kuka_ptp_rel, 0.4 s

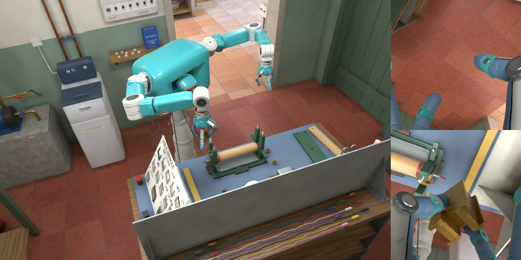R joints 96 60 -75 84 -75 98 7, 505 -271 367, -1 0 -100, -79 -61 1, 23, tips 0 -18 121, 85 0 117, 0 18 121, -80 0 120. L joints 60 83 -50 115 -84 93 -77, 397 373 263, 1 0 -100, -55 -83 0, 52, tips 0 33 123, 92 0 112, 0 -33 123, -95 0 110. Torso joints 566. Base. Camera 1211 -943 1292, -55 49 -67, 71 70 -8

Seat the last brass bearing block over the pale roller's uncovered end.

R: PTP_REL {A1 -0.02, A2 0.19, A3 0.11, A4 0.27, A5 0.09, A6 0.05, A7 -0.39}
R: GRIP(8.0)
L: PTP_REL {A1 -0.05, A2 0.16, A3 0.05, A4 0.31, A5 0.05, A6 -0.05, A7 0.16}
SET_base({forward 1.3, left -10.5, turn_left 14.13})
